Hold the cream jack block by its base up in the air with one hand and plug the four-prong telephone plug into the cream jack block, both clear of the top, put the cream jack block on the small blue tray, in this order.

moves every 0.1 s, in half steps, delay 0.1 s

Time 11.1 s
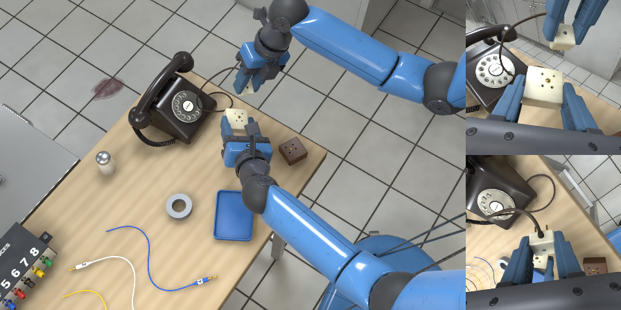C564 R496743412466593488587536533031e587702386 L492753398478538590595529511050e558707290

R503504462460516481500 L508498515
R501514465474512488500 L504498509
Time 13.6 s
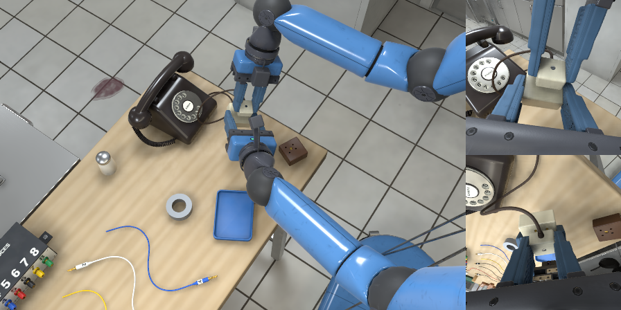C564 R496748402476589461595530512031e582699390 L493754401477538590595529512050e557707292

R492522502
R494520501
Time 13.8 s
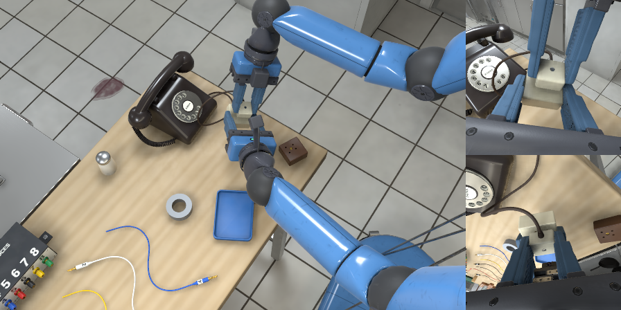C564 R495749402477589461595530512031e581698390 L493754401477538589595529512050e557707292

R495516503
hold
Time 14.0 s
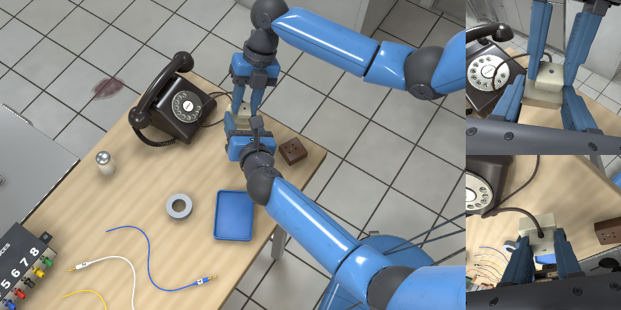C564 R495750402477589460595530512031e581698390 L493755401476539589595529512050e557707292

hold
R498506500
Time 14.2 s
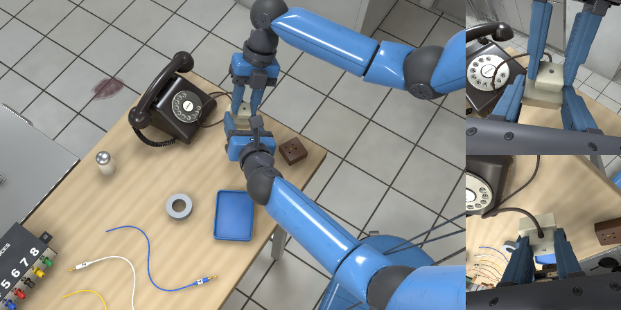C564 R495751402477589460595530512031e580698390 L493755401476539589595529512050e557707292

R502496500
R504490499
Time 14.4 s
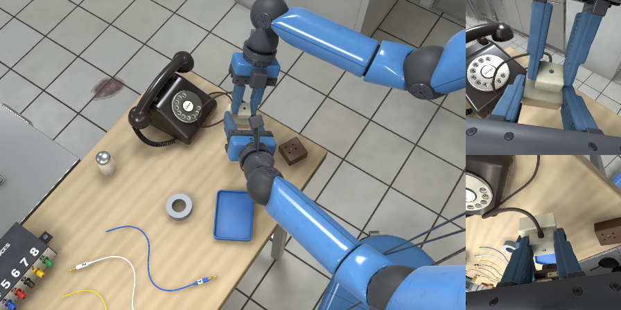C564 R495750402477589460595530512031e581698390 L493754401476539589595529512050e557707292

R503486497
R503488497
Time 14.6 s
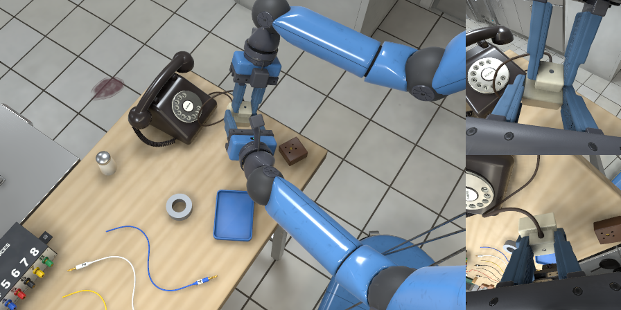C564 R496749403476589462595530512031e581699390 L493753402477538590595529512050e557707292

hold
hold
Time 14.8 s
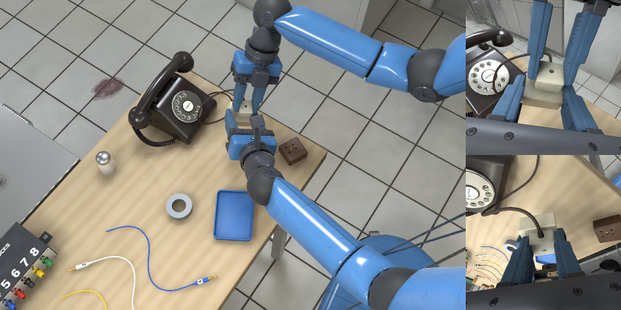C564 R496748402476590462595530512031e582699389 L493752401478537590595529512050e558707291

R500496500500498500516
hold
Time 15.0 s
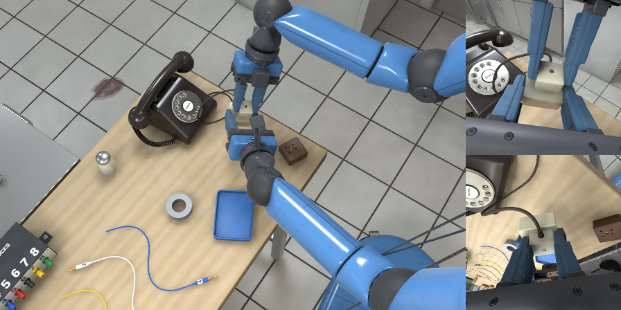C564 R496748402476590462595530512031e582699389 L493752401478537590595529512050e558707291

hold
hold
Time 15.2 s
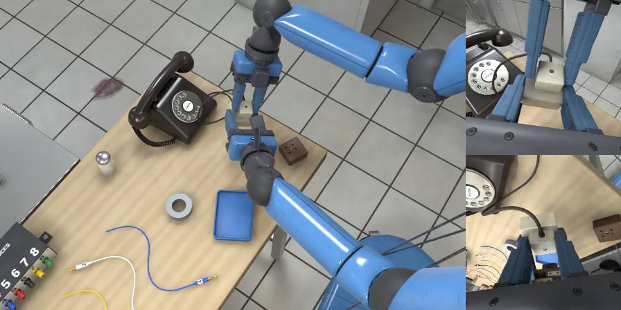C564 R496748402476590462595530512042e582699389 L494753401478537590595529511050e558707291

hold
R504492501
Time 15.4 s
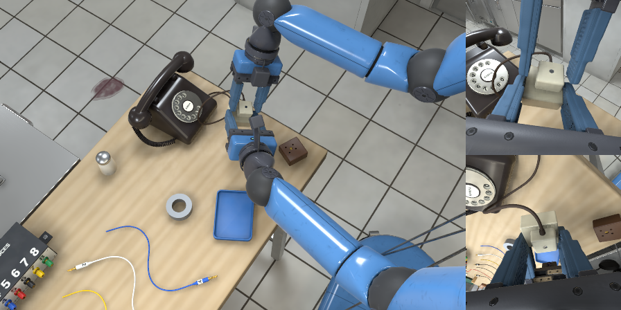C564 R496747402476590462595530512047e582699389 L493753401478537590595529511050e557707291

R507480502
R512466507501502504500
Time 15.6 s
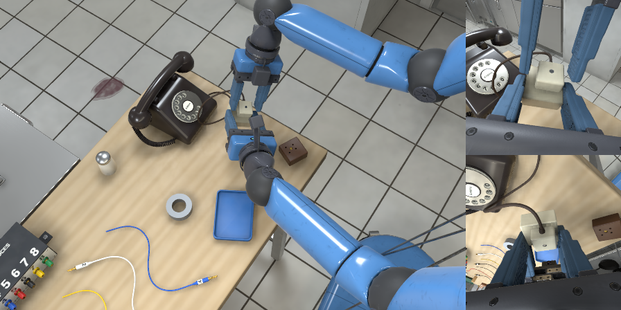C564 R496746402476590462595530512047e582699389 L493753401478537590595529511050e557707291

R518452514504504507500
R528450528505506513500 L500500482499498496500
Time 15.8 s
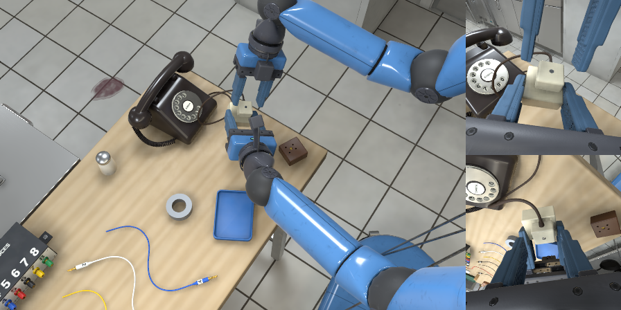C564 R498742404474589463594532511047e583700389 L493753401478537590595529511050e557707291

R540458546508508516500 L497502455498494492500
R548468558509510518500 L495502429497492488500
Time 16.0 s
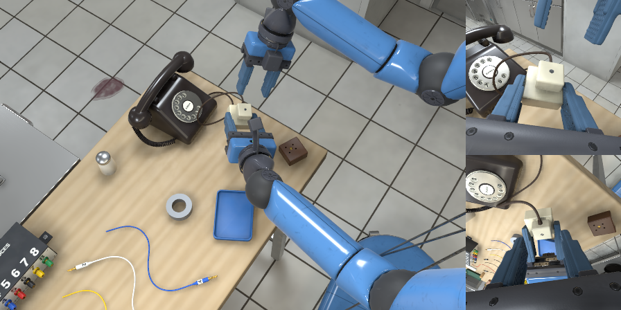C564 R501736408468589467592537510047e587701389 L493753398478538590596527512050e558707290

R551476564509512520500 L492504409499490486500
R545484557508510515500 L491506399498488484500
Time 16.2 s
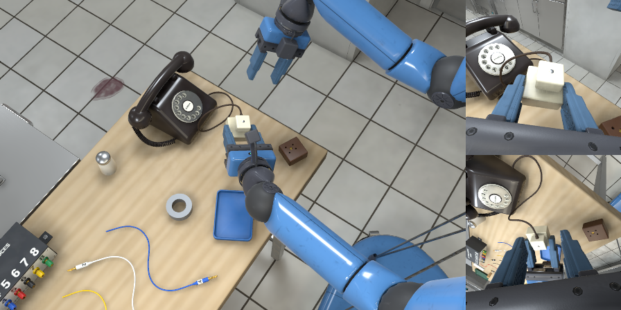C564 R507733415460587471590544507047e593704389 L492753390477541588596522515050e561709286

R538488546506504509500 L492506395496488483500
R524492529 L490506395496488483500
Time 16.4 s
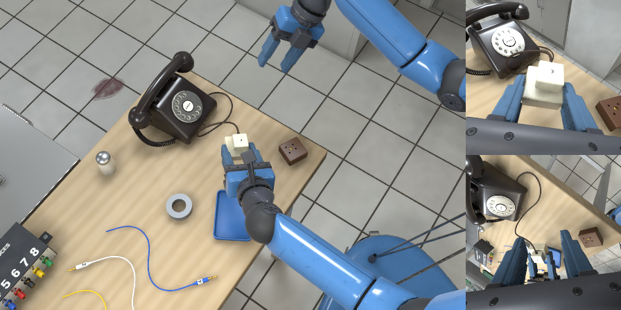C564 R512731421455586475588548506047e598705388 L492754378476543587597516519050e566710280

R509498512 L489508398498488482500
L490516402496488483500
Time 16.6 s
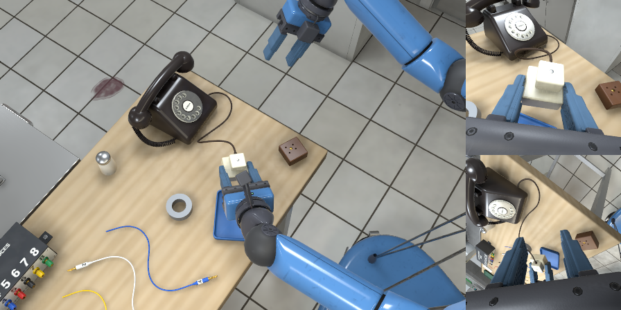C564 R514731423454585476587549506047e599706389 L491755366475546585597510523050e570710276

R500500498500502500500 L492526409496488483500
R500500498 L494534435497492488500
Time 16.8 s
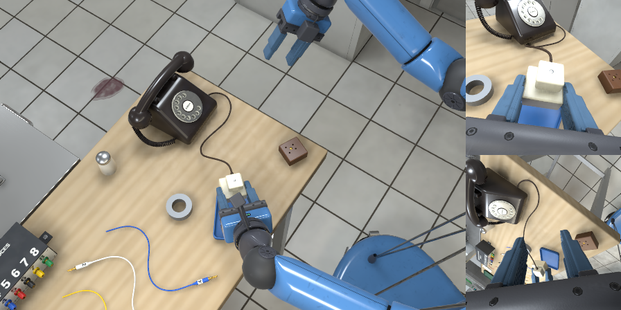C564 R514731423454585476587549506047e599705389 L489757355474549583596504528050e574710273

L497544470
L498536492
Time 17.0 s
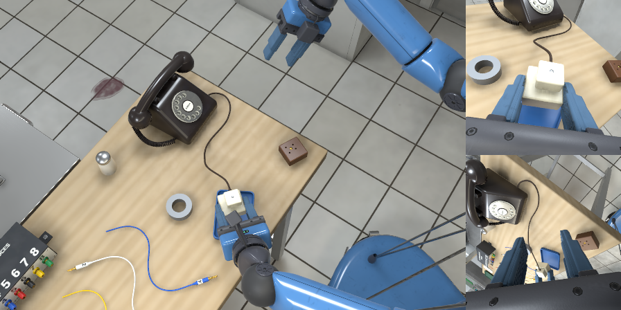C564 R514731423454585476587549506047e599706388 L489761349474551582595500530050e576710273

L500516500500498500500
hold
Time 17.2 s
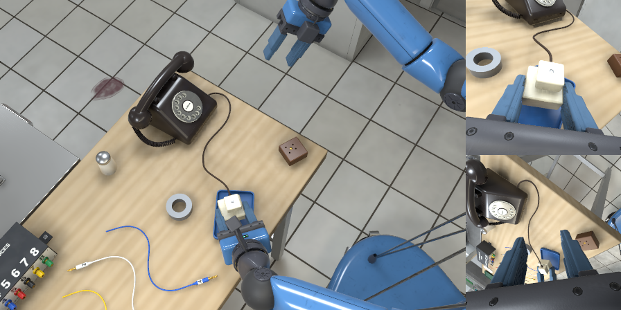C564 R514731423454585476587549506047e599706389 L489765349474551582595500530049e575710273

hold
hold
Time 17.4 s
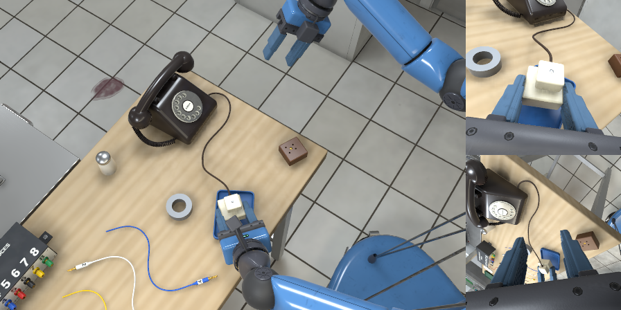C564 R514731423454585476587549506047e599706389 L489765349474551582595500531049e575710273

hold
L498512500502500500500
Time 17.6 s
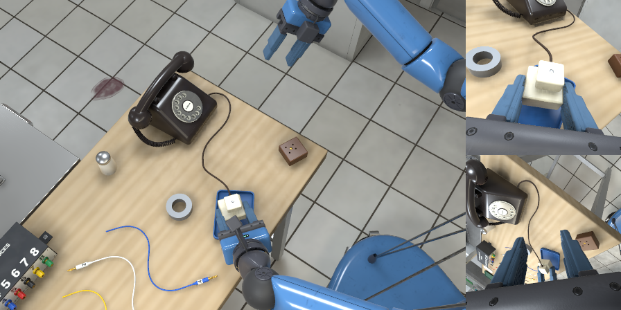C564 R514731423454585476587549506047e599706389 L489765349474551582595500531049e575710273

L498524500
L500526498
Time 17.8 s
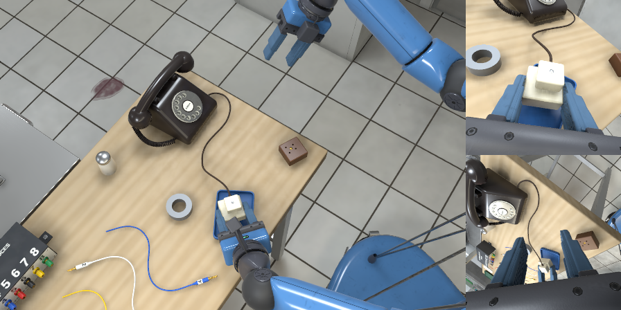C564 R514731423454585476587549506047e599706389 L489767349474550582595500531049e575710273

L501522498500500498500
L500514500
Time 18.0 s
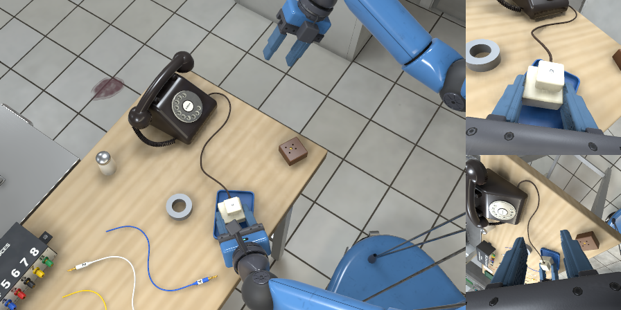C564 R514731423454585476587549506047e599706389 L489770349474550582595499531049e574710274

L500508500
L502504500
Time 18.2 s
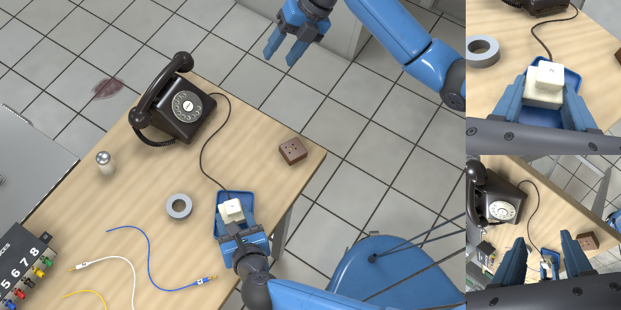C564 R514731423454585476587549506047e599706389 L489771349474550582595499531049e573710274

hold
L500500500
hold
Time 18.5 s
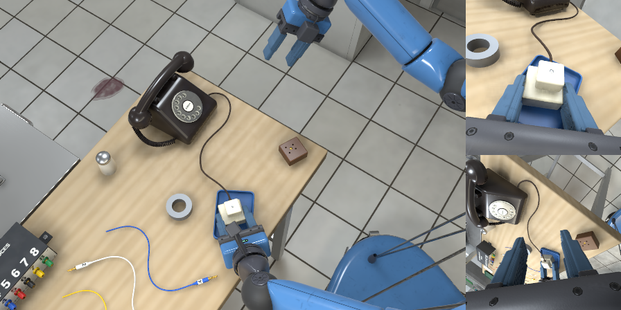C564 R514731423454585476587549506047e599706389 L489771349474550582595499531049e573710274

L500500500500500500510
L500500500500500500506
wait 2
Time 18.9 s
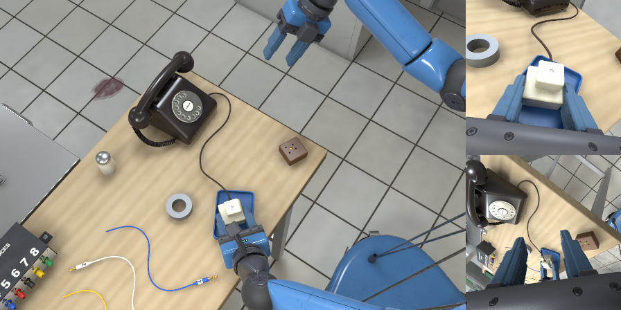C564 R514731423454585476587549506047e599706389 L489771349474550583595499531055e573710274

L500500500500500500497
hold
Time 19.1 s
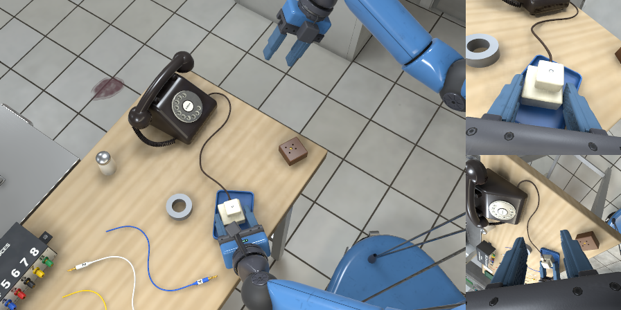C564 R514731423454585476587549506047e599706389 L489771349474550583595499531055e573710274

L501498498
L505490488
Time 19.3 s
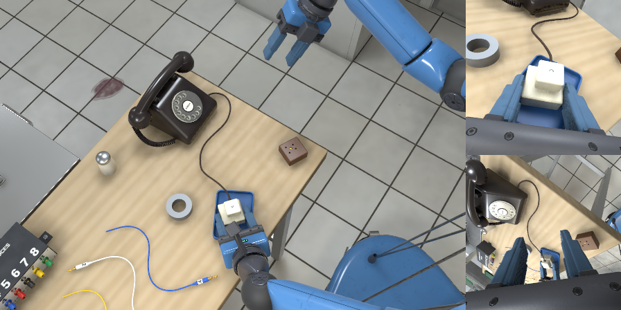C564 R514731423454585476587549506047e599706389 L489771349474550583595499531053e573710274

L509480477
L512462464
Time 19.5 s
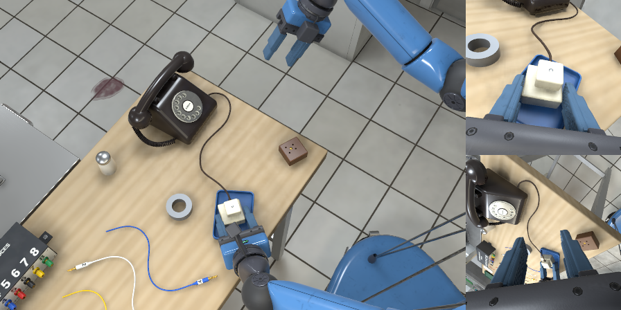C564 R514731423454585476587549506047e599706389 L489771348474550582595499531053e574710274

L514446455500500500503
L514428455
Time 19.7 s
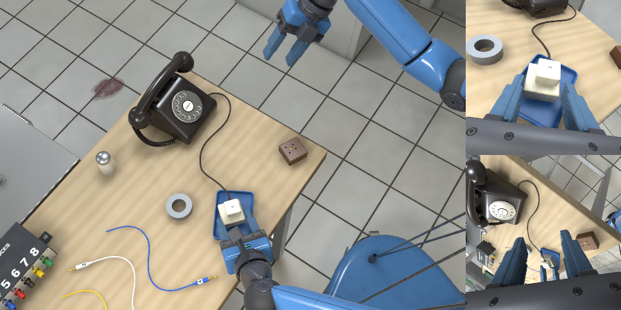C564 R514731423454585476587549506047e599706389 L490767344474550582595499531053e577710272

L513416462
L509422469
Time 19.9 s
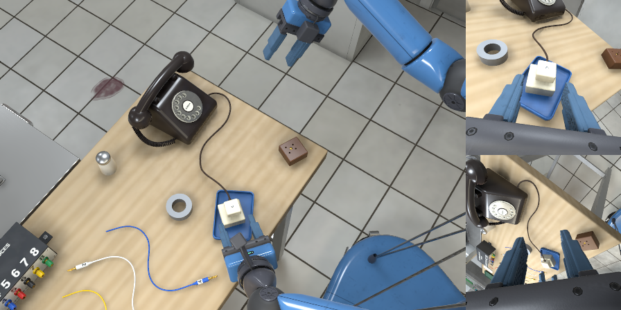C564 R514731423454585476587549506047e599706389 L492759339474550582595499531056e583710272

L507440478
L505468488
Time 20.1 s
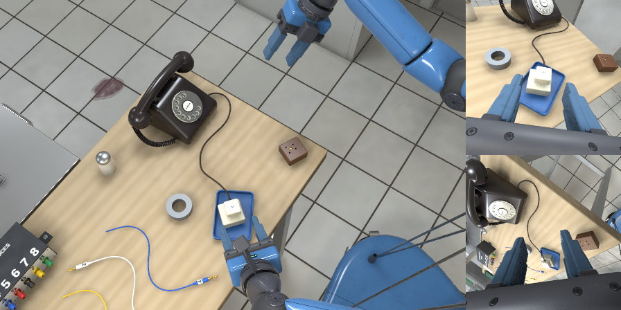C564 R514731423454585476587549506047e599706389 L493750335474550582595499531056e586709271

hold
L498498500
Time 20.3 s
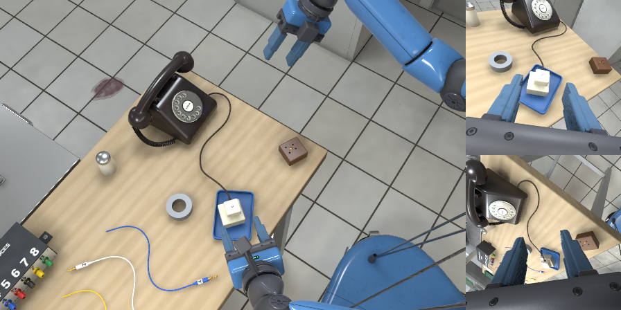C564 R514731423454585476587549506047e599706389 L494746334474551582595499531056e588709271

hold
hold
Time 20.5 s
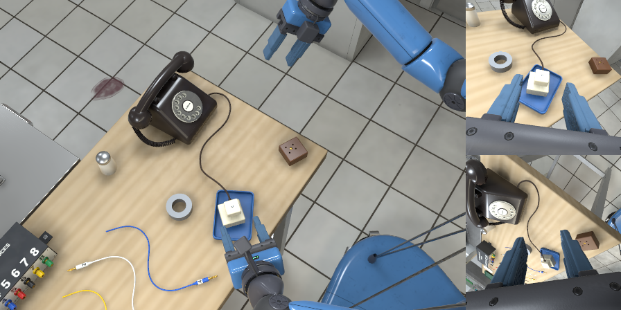C564 R514731423454585476587549506047e599706389 L494746334474550582595499531056e587709271

hold
hold
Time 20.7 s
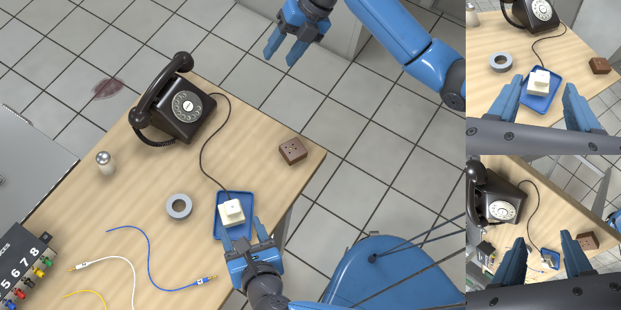C564 R514731423454585476587549506047e599706389 L494746334474550582595499531056e587709271

hold
hold
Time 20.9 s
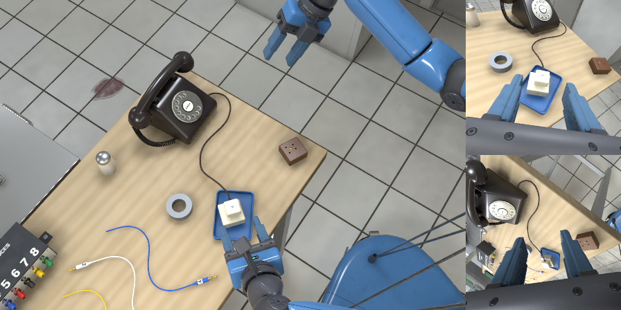C564 R514731423454585476587549506047e599706389 L494746334474550582595499531056e587709271

hold
hold
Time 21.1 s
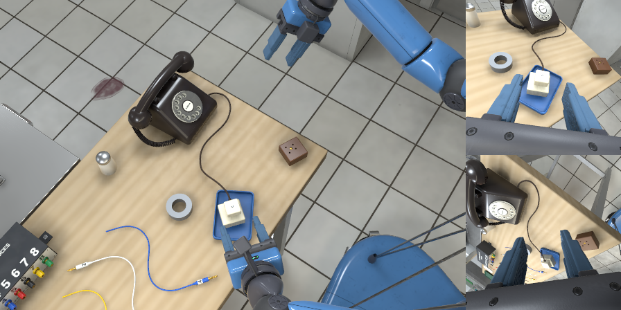C564 R514731423454585476587549506047e599706389 L494746334474550582595499530056e587709271

hold
hold
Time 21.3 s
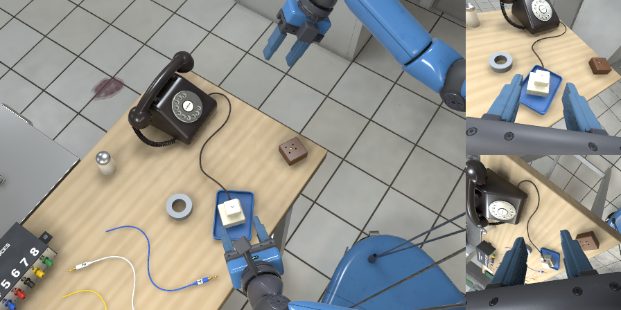C564 R514731423454585476587549506047e599706389 L494746334474550582595499530056e587709271

done
